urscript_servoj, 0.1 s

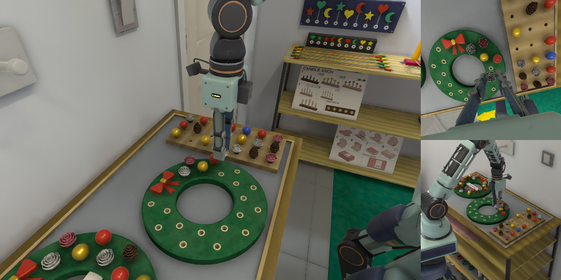R joints -8 37 26 107 -24 42 30, 449 230 117, 0 0 -100, 31 -95 0, 27. Torso joints 424. Base. Camera 173 592 471, 53 -61 -59, -75 -66 1
servoj([-0.1467, 0.6449, 0.4559, 1.8618, -0.4155, 0.7287, 0.5192])
rq_move(206)
set_torso([0.424])
set_base([0.000, 0.000, 0.0000])

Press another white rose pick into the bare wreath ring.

servoj([-0.1448, 0.6480, 0.4573, 1.8599, -0.4141, 0.7284, 0.5171])
rq_move(225)
set_base([0.000, 0.000, 0.0001])
